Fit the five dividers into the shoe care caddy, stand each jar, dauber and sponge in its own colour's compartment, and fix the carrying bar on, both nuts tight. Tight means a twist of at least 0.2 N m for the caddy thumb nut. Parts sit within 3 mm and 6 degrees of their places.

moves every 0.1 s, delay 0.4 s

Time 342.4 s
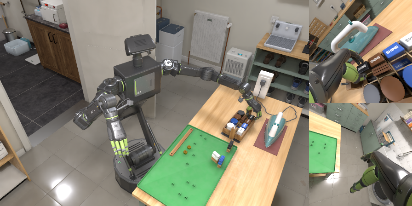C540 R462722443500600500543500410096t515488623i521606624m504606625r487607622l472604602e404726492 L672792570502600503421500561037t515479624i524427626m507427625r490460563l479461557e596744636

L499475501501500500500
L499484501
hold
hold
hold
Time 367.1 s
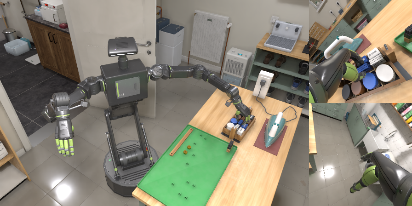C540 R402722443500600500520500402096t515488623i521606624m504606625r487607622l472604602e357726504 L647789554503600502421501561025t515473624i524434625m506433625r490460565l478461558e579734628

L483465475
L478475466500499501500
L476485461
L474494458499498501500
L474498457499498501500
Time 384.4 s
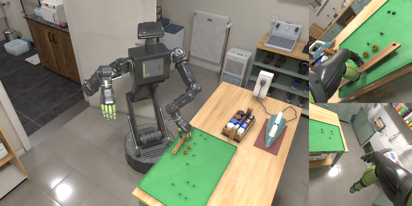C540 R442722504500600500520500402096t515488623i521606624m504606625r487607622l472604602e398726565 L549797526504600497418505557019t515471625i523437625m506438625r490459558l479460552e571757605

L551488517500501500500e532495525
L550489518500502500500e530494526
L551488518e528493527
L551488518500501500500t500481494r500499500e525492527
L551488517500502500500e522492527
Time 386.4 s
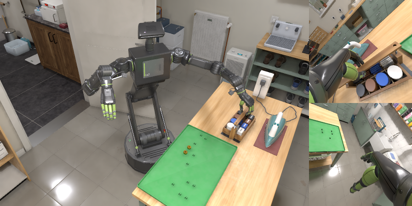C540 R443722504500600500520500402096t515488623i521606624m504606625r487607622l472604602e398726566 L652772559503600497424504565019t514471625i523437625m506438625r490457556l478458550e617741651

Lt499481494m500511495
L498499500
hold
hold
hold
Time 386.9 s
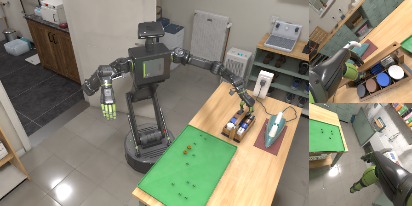C540 R442722504500600500520500402096t515488623i521606624m504606625r487607622l472604602e398726566 L652772559503600497424504565019t514471625i523437625m506438625r490457556l478458550e617741651

L499500501501498500500t502482495m499512495
L498502501501497500500
L498504501
L499506501500499500500
L500507501
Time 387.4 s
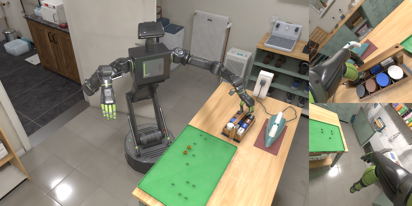C540 R442722504500600500520500402096t515488623i521606624m504606625r487607622l472604602e398726565 L652772559503600498424504565019t512471625i523437625m507437626r490457556l478458550e617741650

L499507501
hold
hold
Li500506499
hold
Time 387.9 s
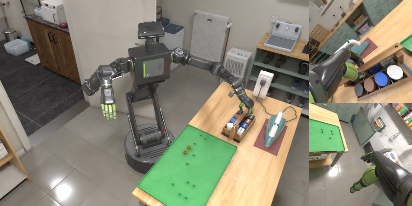C540 R442722504500600500520500402096t515488623i521606624m504606625r487607622l472604602e398726566 L651775559503600499422503563019t513471625i523437625m506437625r490457556l478458550e617742650

hold
L500499501t502483495i499505498
L500501501t502484495m500511495e500498499
L500505501t502485496i499504498e500499500
L500508501
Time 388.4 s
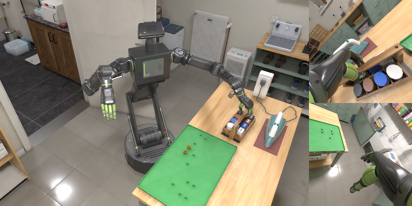C540 R442722504500600500520500402096t515488623i521606624m504606625r487607622l472604602e398726566 L651776559503600499422503563019t513471625i524437625m506437626r490457556l478458550e617743650

L500510502t502481494i499506498m499512495
L500507502t501490498i500503500m499506498
Lt499500500i500500501m499500500
Lt500502500i500498500m500498500
Lt500504500i500496500m501496500
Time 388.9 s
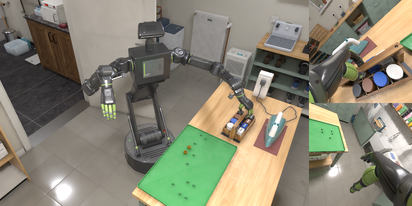C540 R442722504500600500520500402096t515488623i521606624m504606625r487607622l472604602e398726566 L651779559503600499422503563019t513472625i523437625m507438625r490457556l478458550e617743651

Lt501505499i500493499m501493499r500501502l500501501
Lt501504499i500495500m500494500r501504504l501502505
Lt501501500i500498500m499497500r500501505l501501504
Lt501499500r500501503l501501505
Lr500499504l500501504
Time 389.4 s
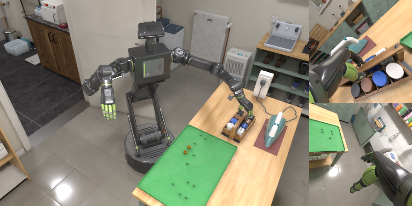C540 R442722504500600500520500402096t515488623i521606624m504606625r487607622l472604602e398726566 L651781559503600499422503563024t513474625i523435625m507435625r490457556l478458550e617744651

Ll500501504
Lr500499503
Lr500500502
hold
L499493501r500501501
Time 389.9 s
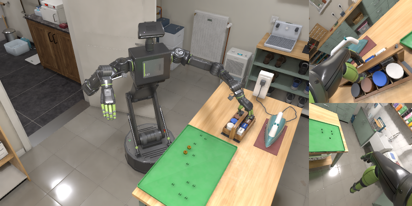C540 R442722504500600500520500402096t515488623i521606624m504606625r487607622l472604602e398726566 L651781559503600499422503563031t514477624i523431625m506430625r490459562l478461557e617744651

L499481501r500501501
L499473501
L499472501
L499479501
L500490501
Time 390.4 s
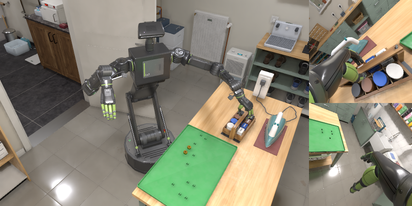C540 R443722504500600500520500402096t515488623i521606624m504606625r487607622l472604602e398726566 L651777559503600498422504563031t514477624i523431625m506430625r490459565l478461559e617742651

L500497501
hold
hold
B503499497
B511494489
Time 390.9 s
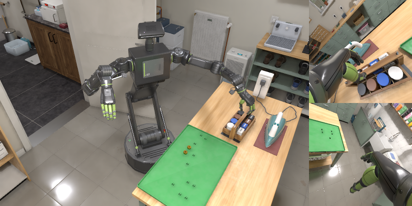C540 R442722504500600500520500402096t515488623i521606624m504606625r487607622l472604602e398726566 L651769559503600499422503563031t514477624i523431625m506430625r490460566l478461559e617740649

B523487479
L498500496500500500500 B533481469
B541477461
B545475457
B545474458
B541476461
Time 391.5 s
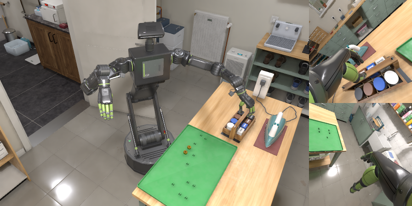C540 R437721502499600500517500401096t515488623i521606624m504606625r487607622l472604602e394726563 L648768550503600498424504565031t514477624i523431625m506430625r490460566l478461559e616740639

B535480467
B526486475
B514492486
hold
hold
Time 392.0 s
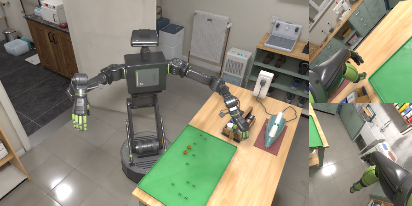C540 R404723481500600501500501400096t515488623i521606624m504606625r487607622l472604602e371726551 L620769493503600498436503577031t515477624i523431625m506430625r490460566l478461559e604740587

hold
hold
hold
hold
hold
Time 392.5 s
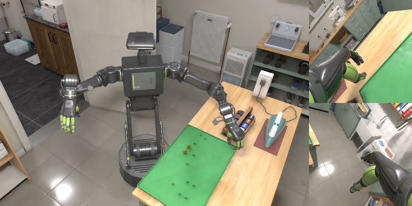C540 R397721480500600500497500400096t515488623i521606624m504606625r487607622l472604602e368726550 L614768484503600497439504579031t515477624i523431625m506430625r490460566l478461559e602740580

hold
hold
hold
L488503506t500501500i500498500m500499500
L474508512
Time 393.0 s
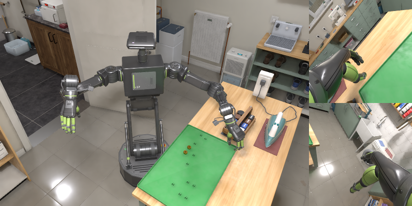C540 R397722479500600500497500400096t515488623i521606624m504606625r487607622l472604602e368726550 L613769483503600498439504579031t515477624i523431625m506430625r490460566l478461559e601740580

L464512518501499500500m500499500
L459513522501498501500
L456514523
L455515522501499501500
L456515522
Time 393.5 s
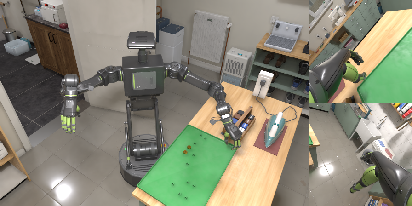C540 R397722479500600500497500400096t515488623i521606624m504606625r487607622l472604602e368726550 L608771486503600497439504579033t514477624i523429625m506429625r490460566l478461559e602741582

L456515522501499501500e497507498
L456515522502499501500
L456515522502499501500
L456517522501499501500
L460520520501499501500
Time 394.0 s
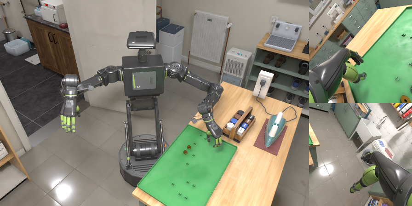C540 R397722479500600500497500400096t515488623i521606624m504606625r487607622l472604602e368726549 L582780499502600498437502578034t514478624i523429625m506429625r490460566l478461559e603747586

L472523515
L484522509
L493514504
hold
hold
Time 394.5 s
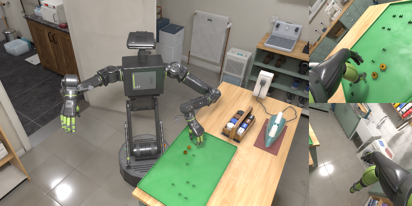C540 R397722479500600500497500400096t515488623i521606624m504606625r487607622l472604602e368726549 L560789509500600500435501576034t514478624i523429625m506429625r490460566l478461559e599753582

hold
hold
hold
L502498500
hold
L501499501
